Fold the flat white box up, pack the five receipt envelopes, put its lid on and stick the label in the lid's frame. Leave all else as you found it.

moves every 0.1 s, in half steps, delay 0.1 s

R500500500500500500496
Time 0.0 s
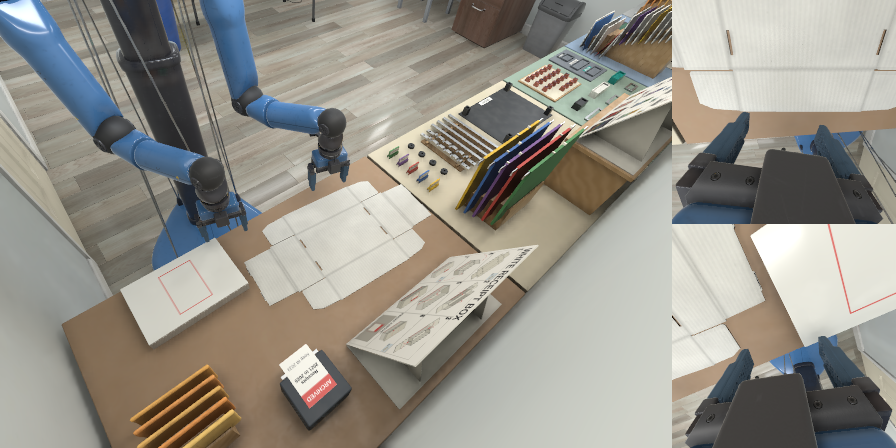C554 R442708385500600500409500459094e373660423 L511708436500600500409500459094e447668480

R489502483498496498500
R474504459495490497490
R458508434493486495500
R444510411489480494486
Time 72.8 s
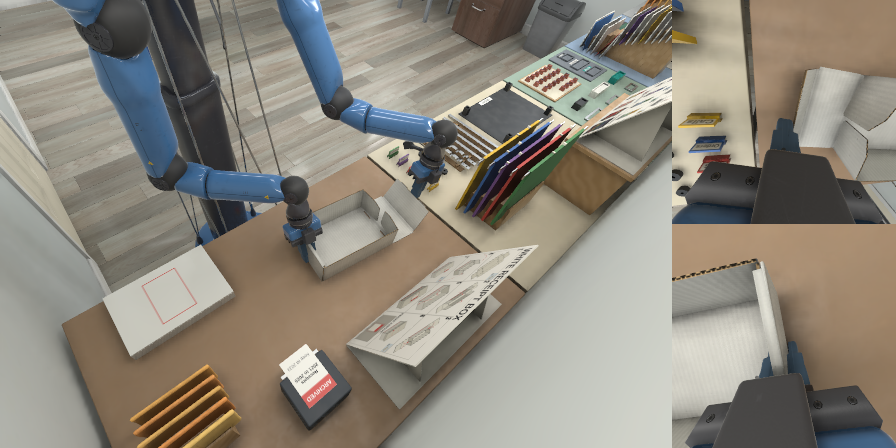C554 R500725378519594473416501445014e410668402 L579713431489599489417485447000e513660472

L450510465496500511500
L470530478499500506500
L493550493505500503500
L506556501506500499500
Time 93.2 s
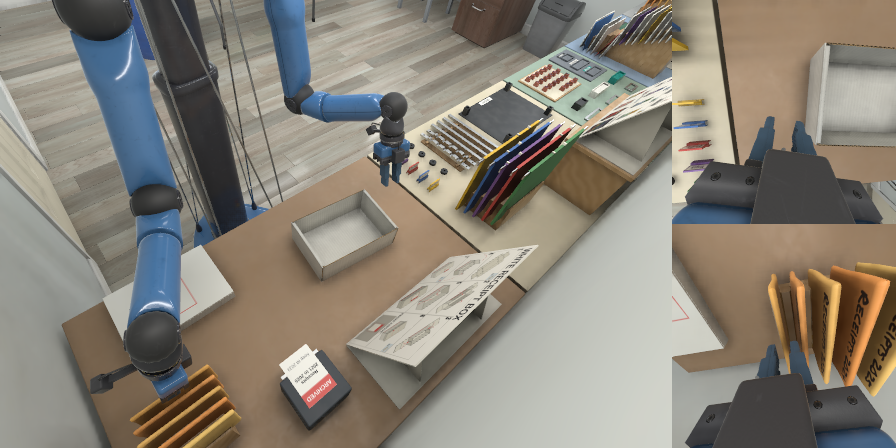C554 R436697282484598487565500424019e420652364 L558698431513595472410500456028e486668486

R500538498
R500518500
R497518505502500500481
R498518502502500502500
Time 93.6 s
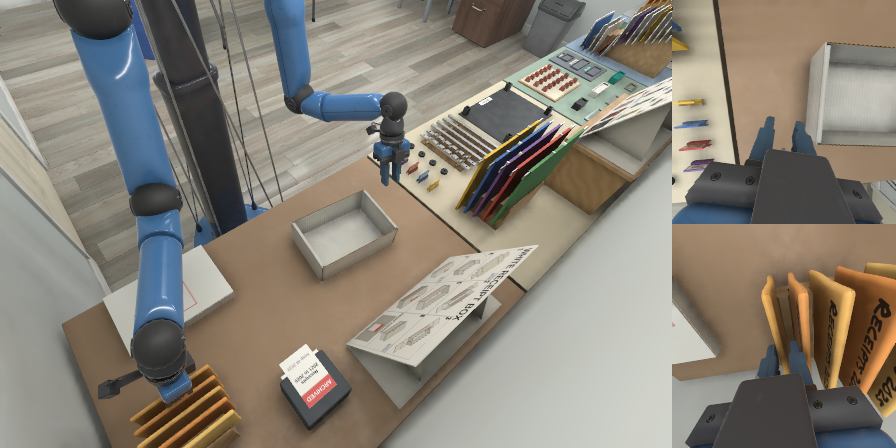C554 R436703281485598486565499424019e419652364 L558698432513595472410500456028e486667486

hold
hold
hold
hold
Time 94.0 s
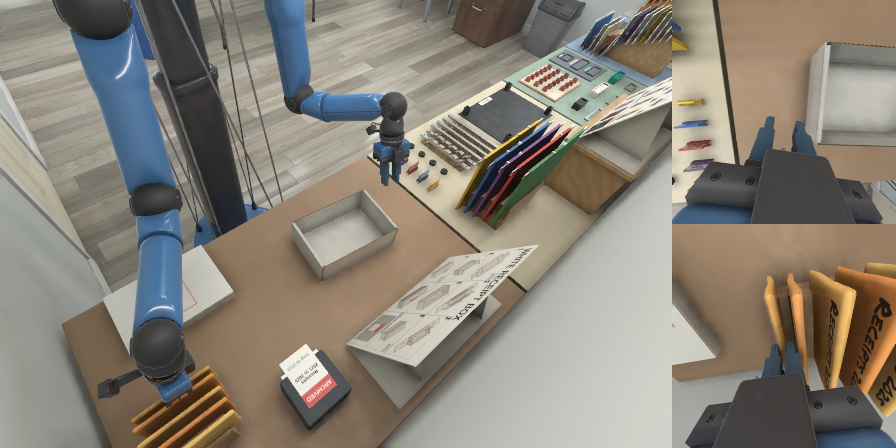C554 R436703281485598486565499424008e419652364 L558698432513595472410500456028e486668486

hold
hold
R498482502
R498446502
R504410501500500500500
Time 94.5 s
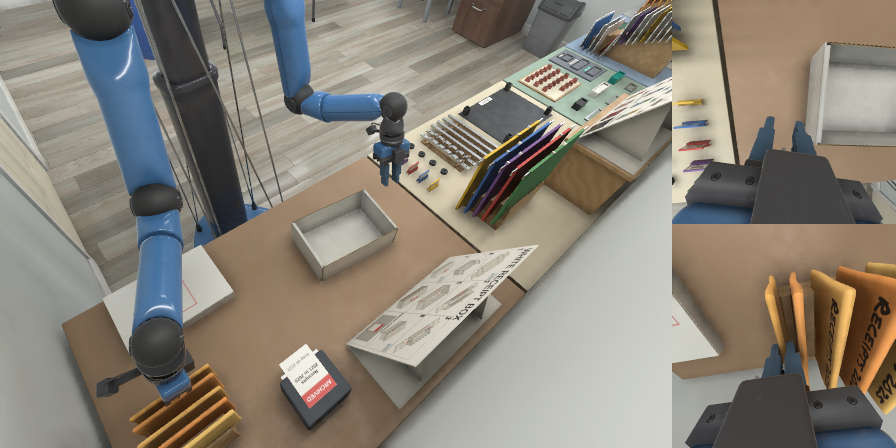C554 R436698281484598486565500424008e419652364 L558698431513595473410500456028e486668486

R510400511498502498500
R530418536489502496500
R550446561482502490500
R560470574482502489500
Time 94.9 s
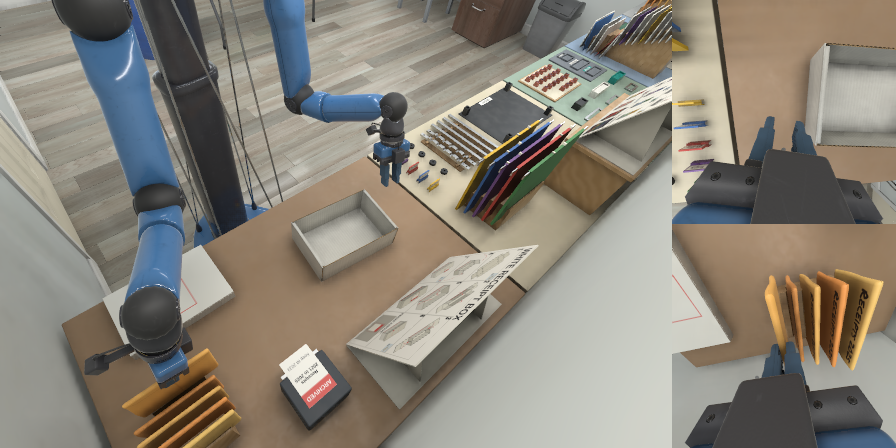C554 R442681288488597479564492424008e421655369 L558698431513595473410500456028e486668486

R564480577484502490500
R565486581486502490500
R565490581488502488500
R565492583490502487500
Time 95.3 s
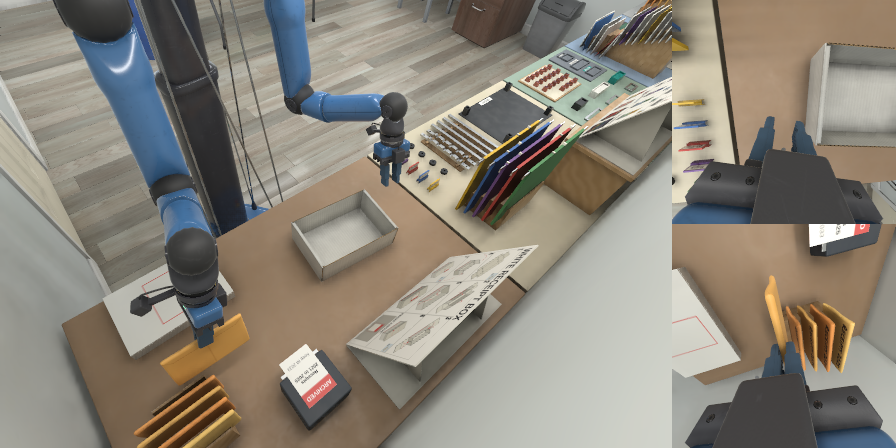C554 R456678306495595468562478425008e422661383 L559698431513595473410500456028e486668486

R565492583490502487500
R565494581490502489500
R565496581492502489500
R565498583494502489500
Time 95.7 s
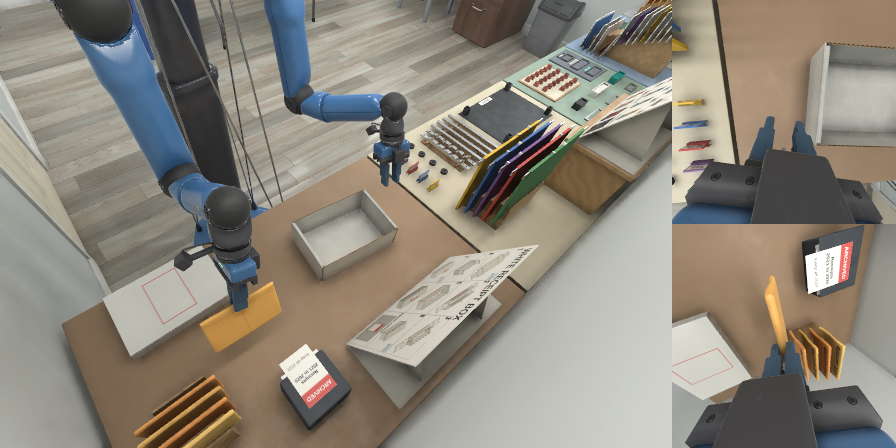C554 R470676324502592461558467426008e421664394 L558698431513595473410500456028e486668486

R565498583495502491500
R563498582495502493500
R563500582497502492500
R563502584499502492500
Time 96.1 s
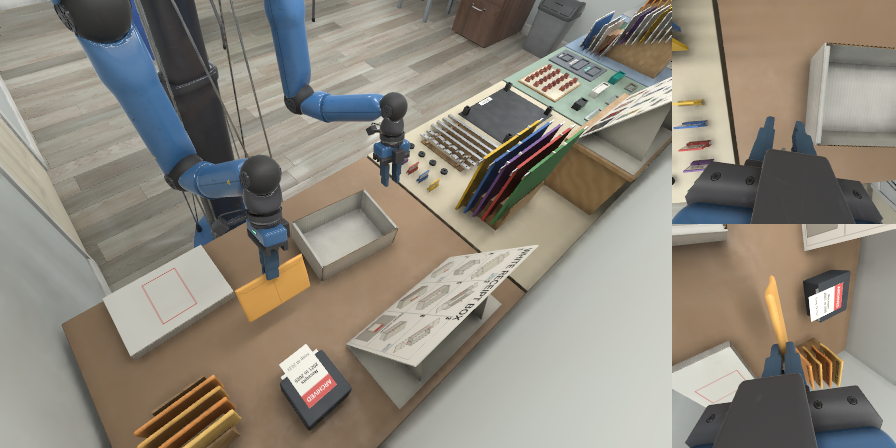C554 R483676339507590458555461426008e422665400 L558698431513595473410500456028e486668486

R563502584497502494500
R563502582497502494500
R563504582497502494500
R563506584497502496500
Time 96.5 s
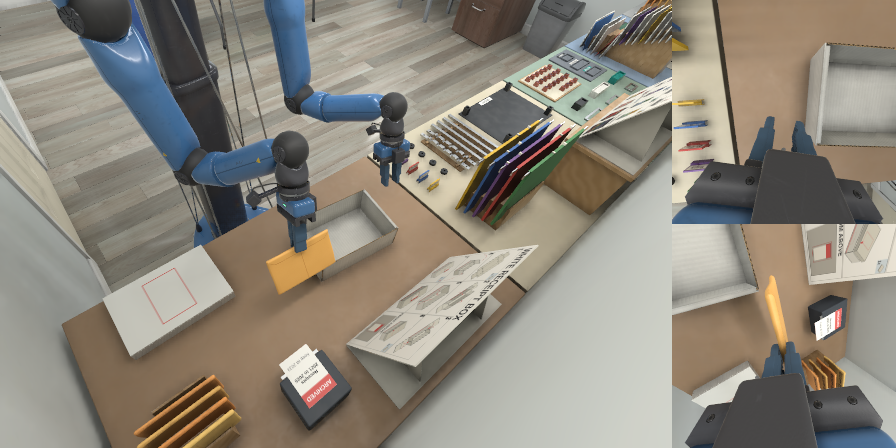C554 R498677360510589455551456426008e426665406 L558698431513595473410500456028e486668486

R563508582498502498500
R561510582498502500500
R559510582496502501500
R561514582496502501500
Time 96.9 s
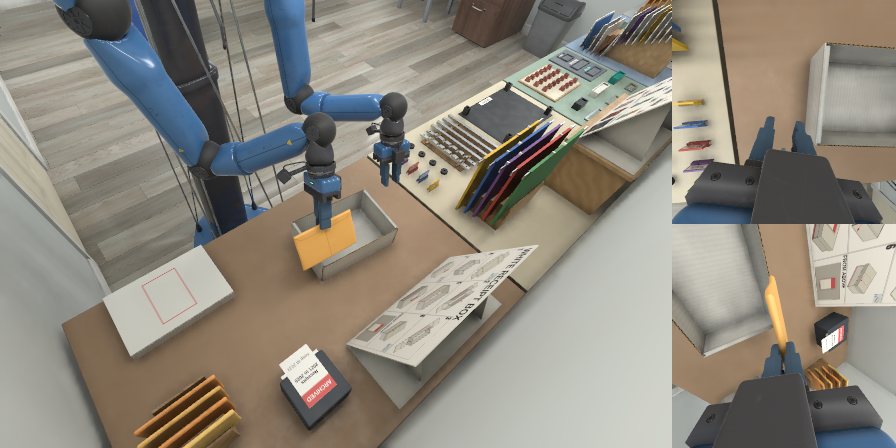C554 R512679378509587452550454426008e435662411 L558698431513595473410500456028e486668486

R558516580496502501500
R553518573496502499500
R546518562495502495500
R528512536
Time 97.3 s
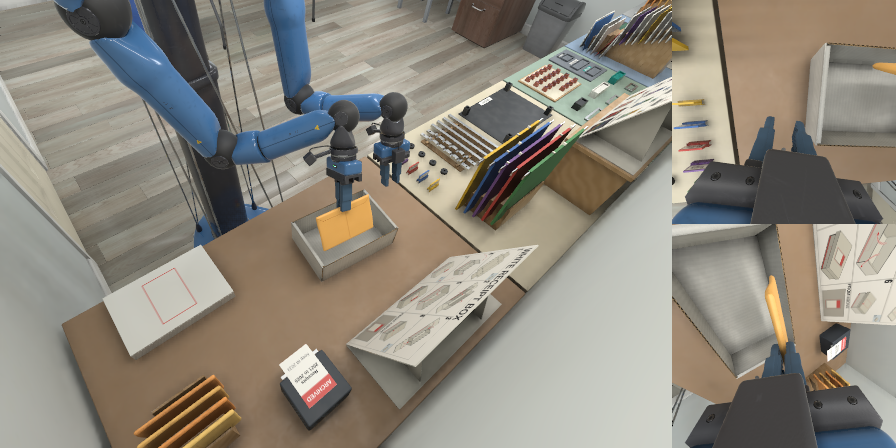C554 R524683394509585448548451427008e443659417 L559698431513595473410500456028e486668486

hold
hold
hold
hold
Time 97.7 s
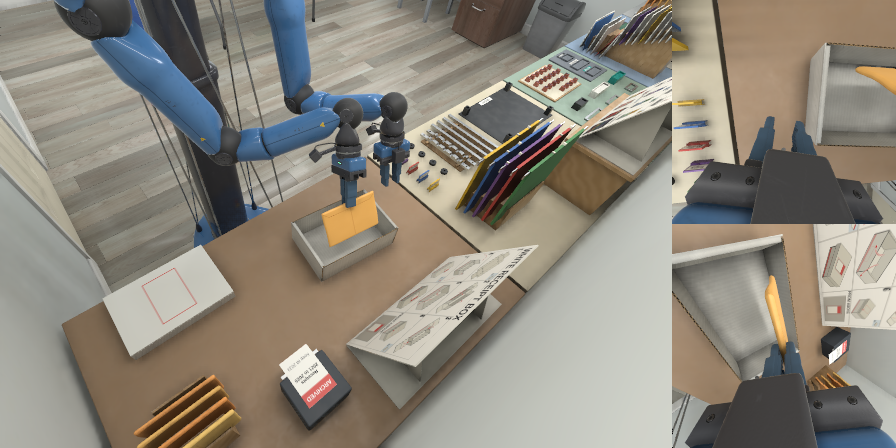C554 R525684395510585448548451427008e444658417 L558698431513595473410500456028e486668486

R500498500498500500500
R505516495500500502500
R512546484505500503500
R513568476507500503500
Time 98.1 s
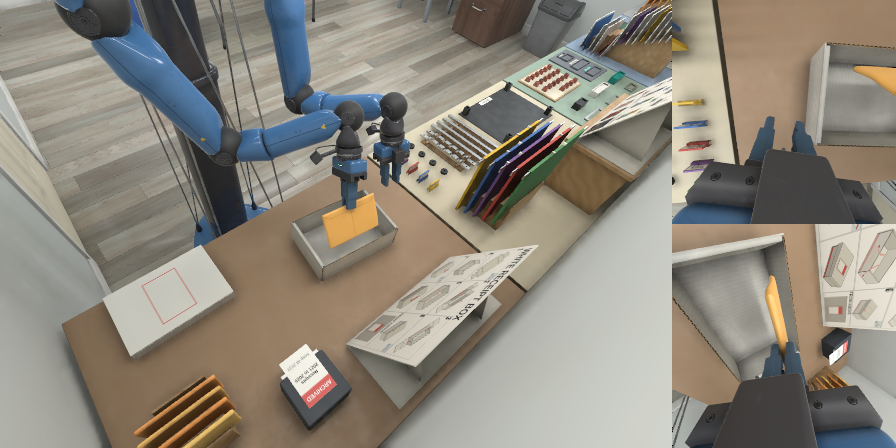C554 R526688394508586449548452427008e444658417 L558698432513595472410500456028e486668486

R513576476507498503500
R511576480505498503535
R510568486504500501500
R504558497509500505540
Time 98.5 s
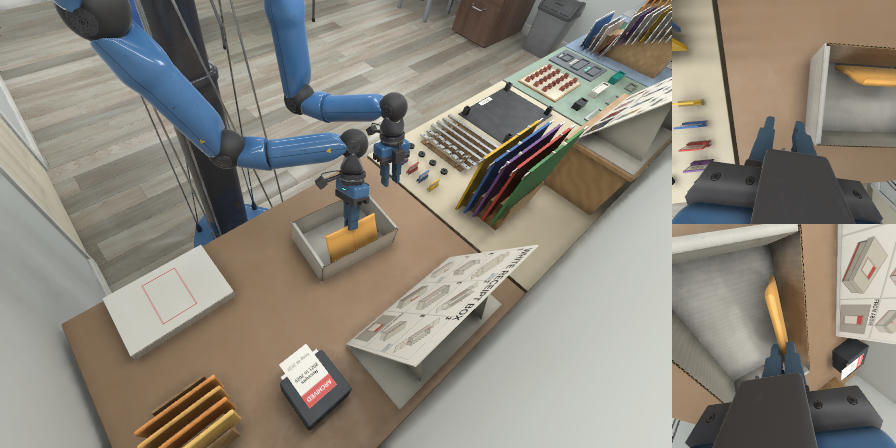C554 R529705389506588453550456425009e445658414 L558698431513595473410500456028e486668486

R495546509518500511540
R492540513524500515540
R490544516524500515538
R490550514520500513500
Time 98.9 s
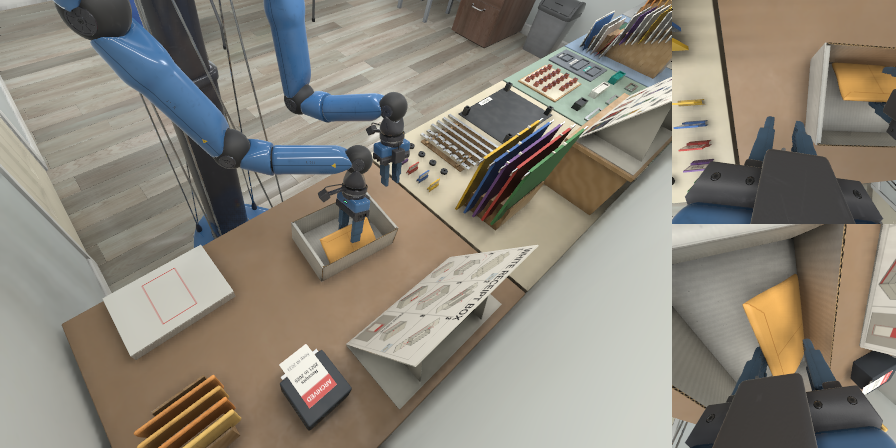C554 R528715392497594467553473420067e450655412 L558698431513595472410500456028e486668486

R492550511516500510500
R495538507511500506500
hold
R498502500
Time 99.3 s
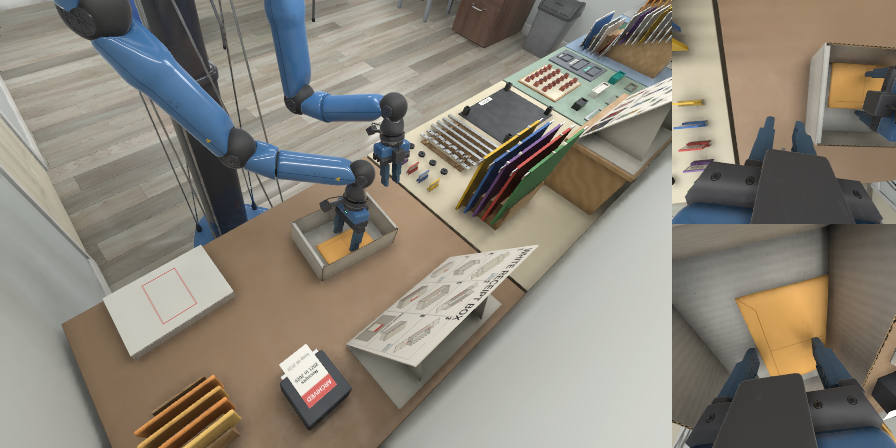C554 R526723393491596475554483418076e452654411 L559698431513595473410500456028e486668486

hold
hold
R500500500
R500494500500500500490
R500464500
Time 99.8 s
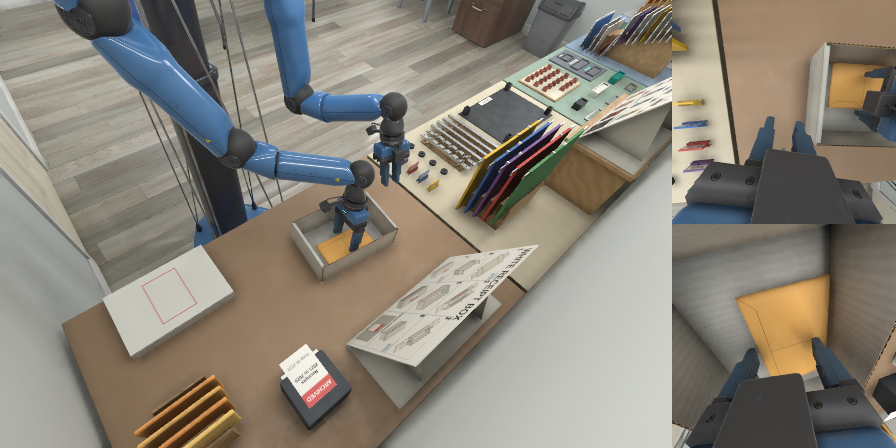C554 R526723393492596475554483418076e452654411 L558698431513595472410500456028e486668486

R500432500500500500477
R500410498
R493406491500500500476
R475428465500498502500
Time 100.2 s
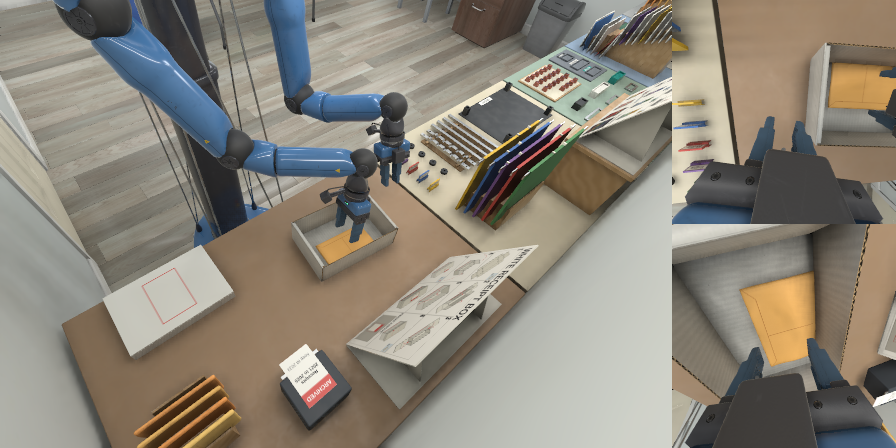C554 R526708393492596475554483418049e451655411 L558698431513595472410500456028e486668486

R454458436503498504497
R442478420503498504500
R439488414502498502496
R439492414502498502500
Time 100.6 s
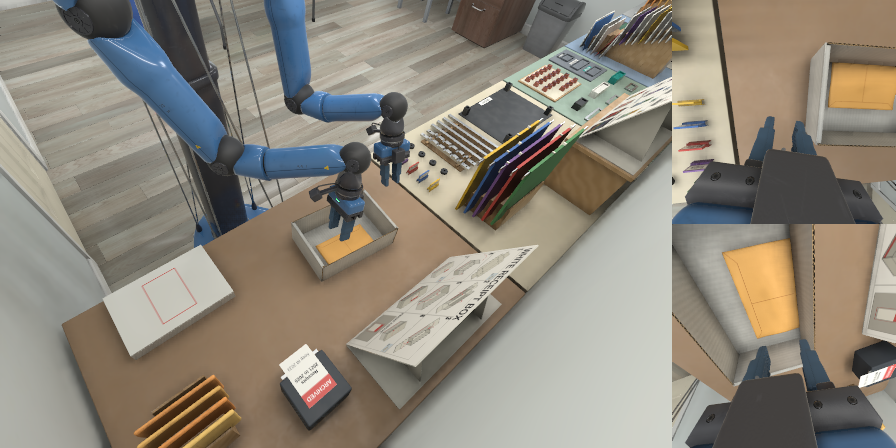C554 R516699379491597476556485418040e443659405 L559698431513595472410500456028e486668486

R439494416500498502496
R439494418500496500500
R441492418500496500497
R441492416
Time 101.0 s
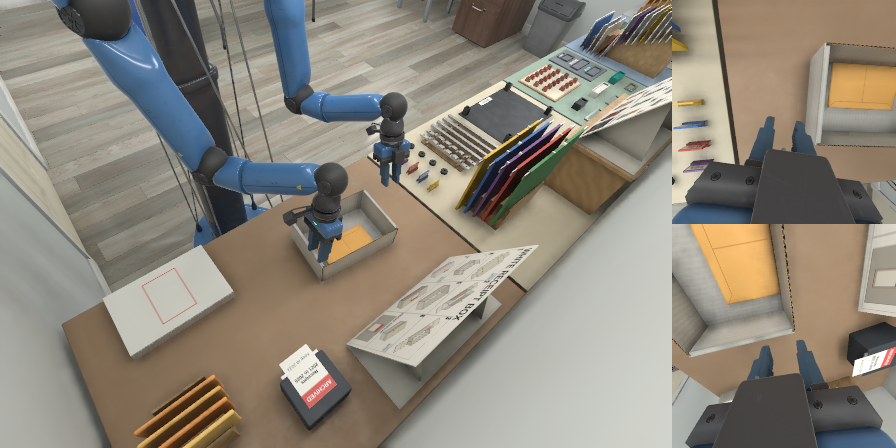C554 R503698360492597478558486420033e434662400 L558698431513595472410500456028e486668486

R441492416500498502497
R439492416
R439492416500498502496
R439492416503498504500
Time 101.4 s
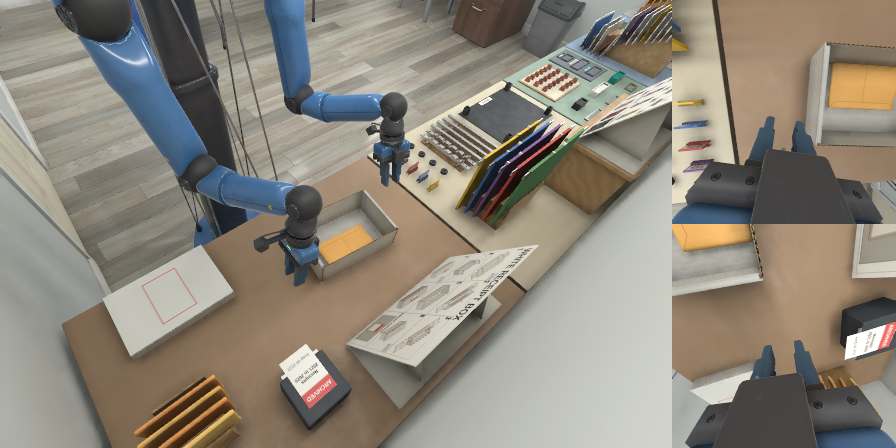C554 R491696344492597478559487420030e430662396 L558698431513595472410500456028e486668486

R439492416503498506497
R439492416503496506500
R439492418503496506500
R439492418503498506500
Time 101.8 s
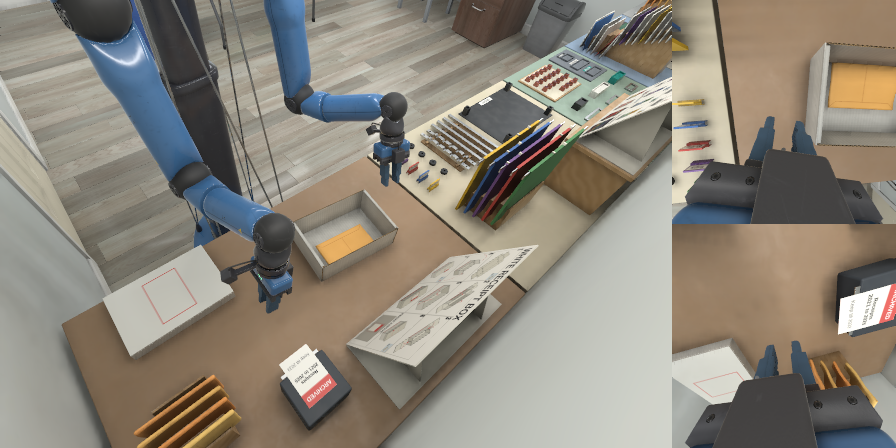C554 R477695326489598481561491421023e428661389 L558698431513595472410500456028e486668486

R439492416505498503497
R441492416503498504500
R441492416503498504500
R439492418
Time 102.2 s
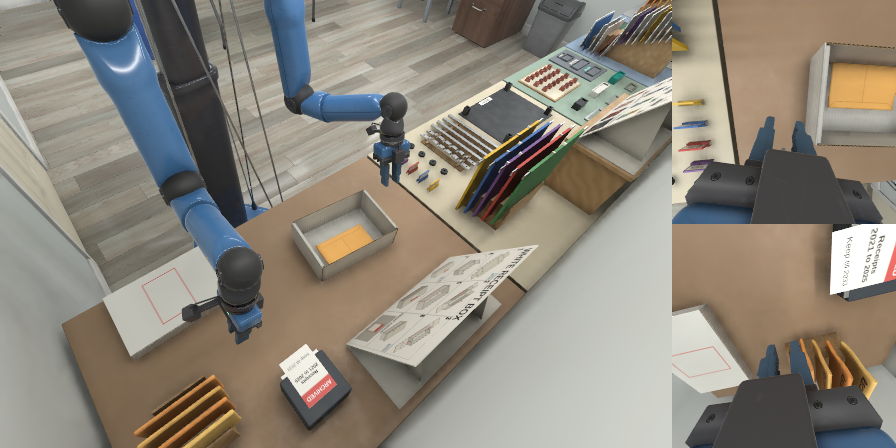C554 R462693305486598484563496422020e427657376 L558698431513595472410500456028e486668486

R439490418502498502500
R439490416502496502500
R441492418500496502500
R444492423500498502500
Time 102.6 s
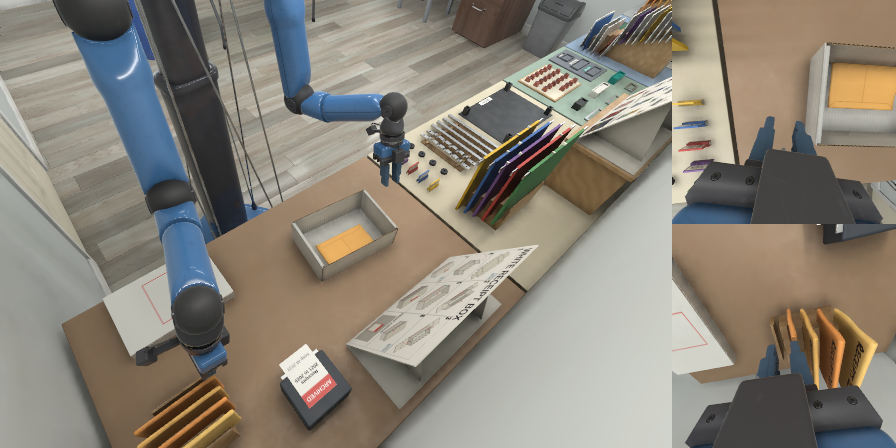C554 R449691287485598486565499424020e424651364 L558698431513595472410500456028e486668486

R452492436500498502500
R472494464500498502500
R492498489
hold
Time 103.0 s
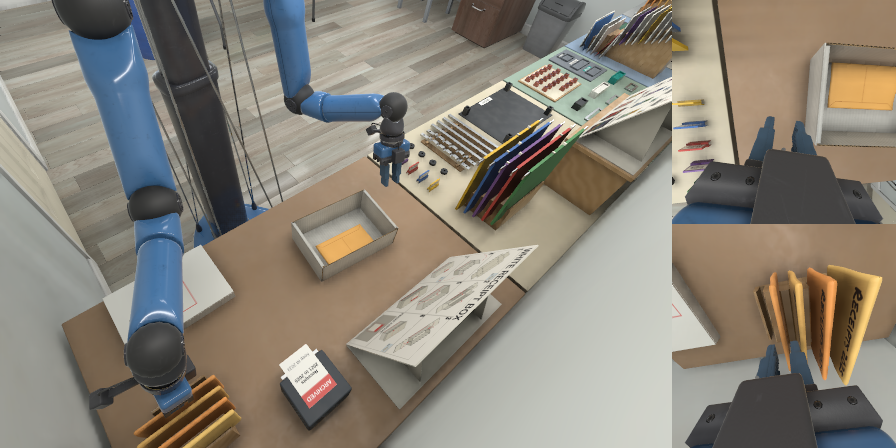C554 R441690275484598487566500425020e423646357 L558698431513595473410500456028e486668486

R502498502
hold
hold
R502522500
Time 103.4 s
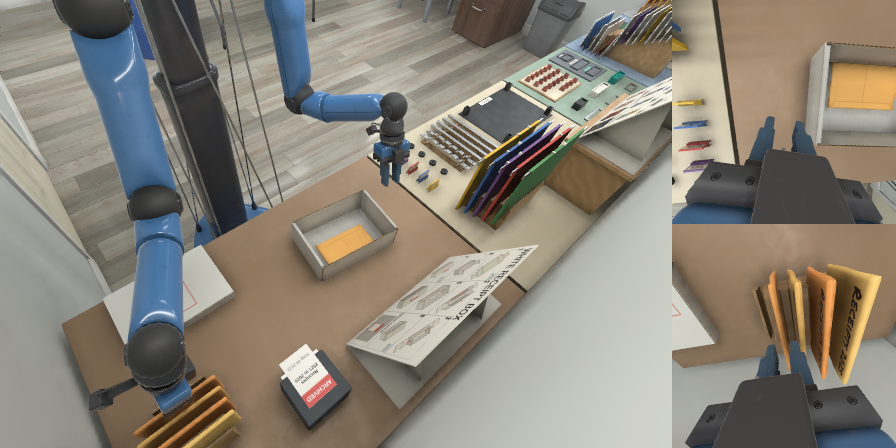C554 R441690275484598487566500425020e423646357 L559698431513595472410500456028e486668486

R502544500
R502552500
R500546500
R500528502
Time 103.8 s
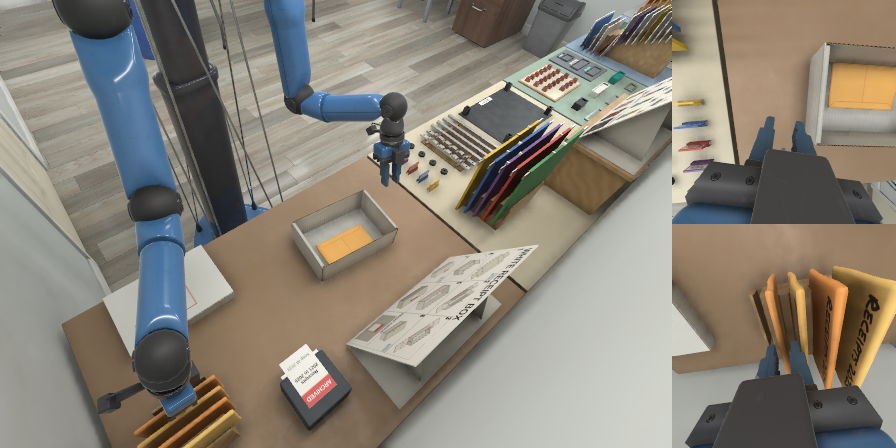C554 R441699275484598487566500425020e423647358 L558698431513595473410500456028e486667486

R497516505500502500481
hold
hold
hold
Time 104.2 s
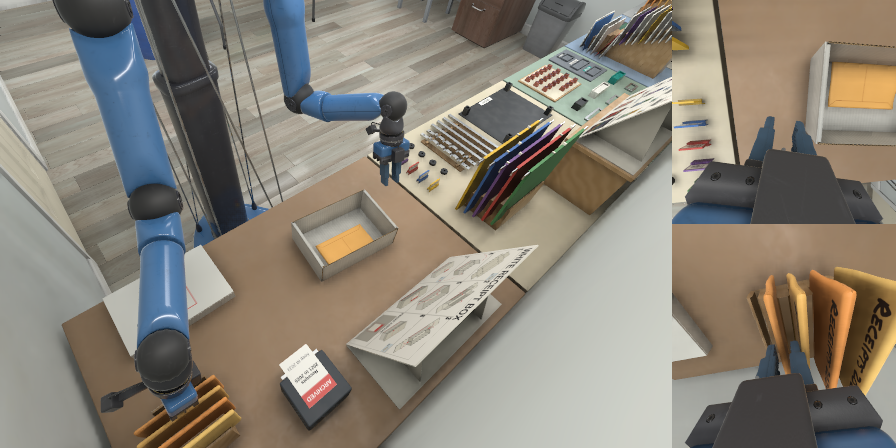C554 R441699275485598485565498424020e423647358 L558698432513595472410500456028e486667486

R498516502
hold
hold
hold
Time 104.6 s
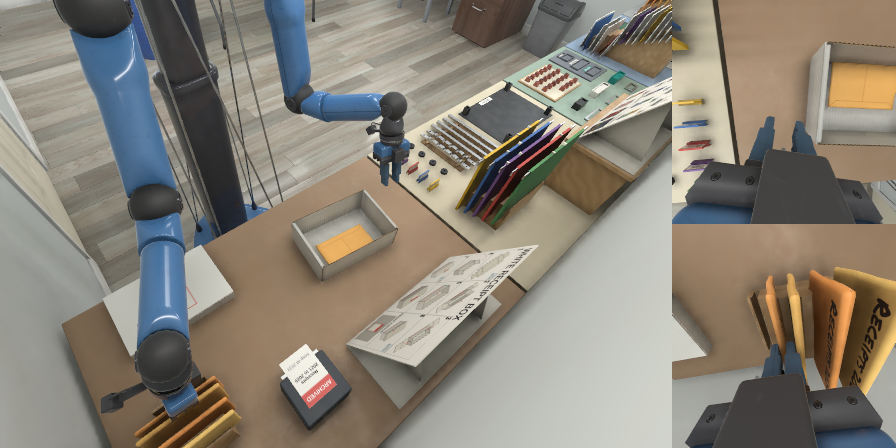C554 R441699275485598486565499424008e423647358 L558698432513595472410500456028e486668486

R500482502
R501448504
R507420509
R518416526498500498500
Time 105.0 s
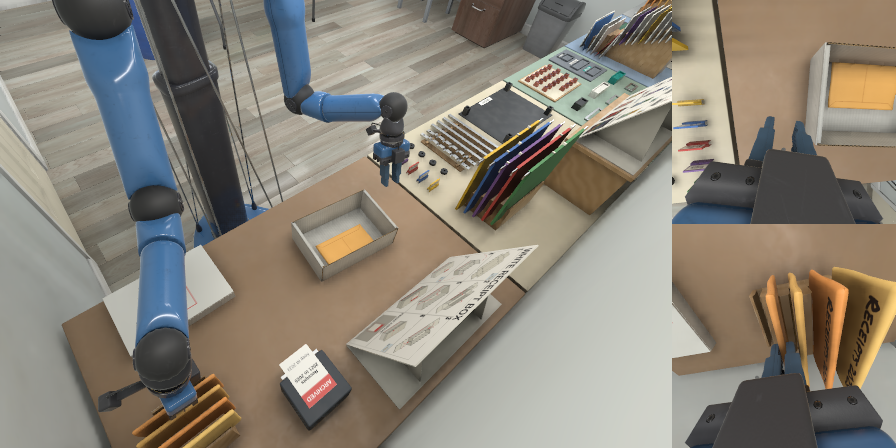C554 R441693276484598486565500424008e423647358 L559698431513595473410500456028e486668486

R536444553495500495500
R550478576493502495500
R557496583493504495500
R559500584493504493500
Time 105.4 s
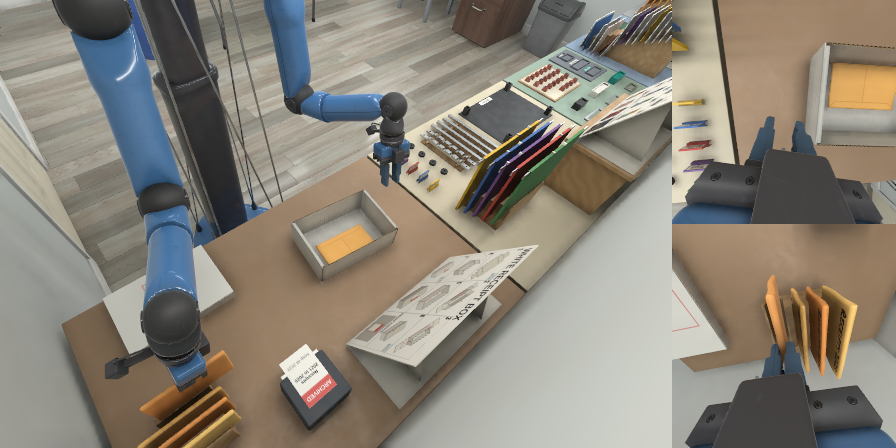C554 R450683288487598482564494424008e425653368 L558698432513595472410500456028e486668486

R559500584491502493500
R557498585491502491500
R557498585491502491500
R559500584489502492500
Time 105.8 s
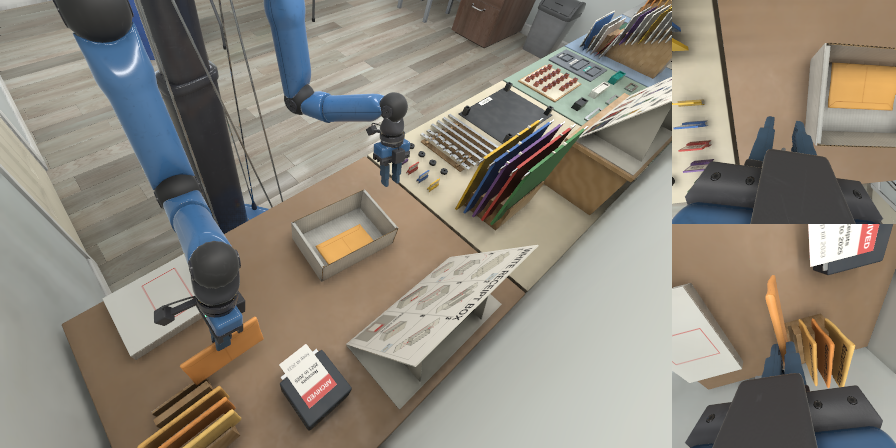C554 R463683306492597475562485423008e426660382 L559698431513595473410500456028e486668486

R559500582491502491500
R559500582493502491500
R559500582493502493500
R557500583493504493500
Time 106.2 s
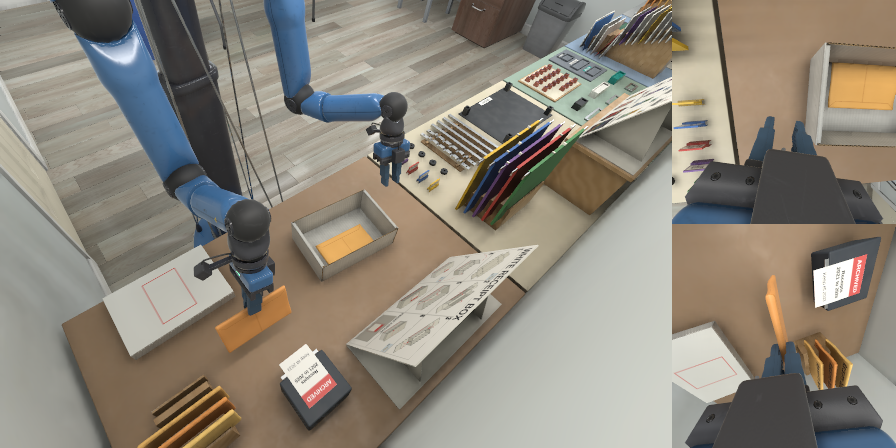C554 R476683325498595468560475424008e425663393 L558698431513595473410500456028e486668486

R557500583493502493500
R557500583495502495500
R557498583495502495500
R557500583495502497500
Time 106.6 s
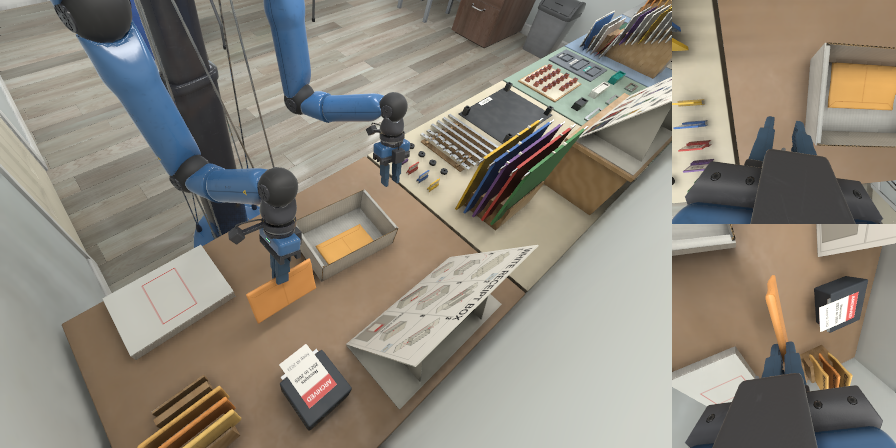C554 R489683343501593463557469424008e426664400 L558698431513595473410500456028e486668486

R557500585495502497500
R557500585493502495500
R557500583493502493500
R557500583493502493500
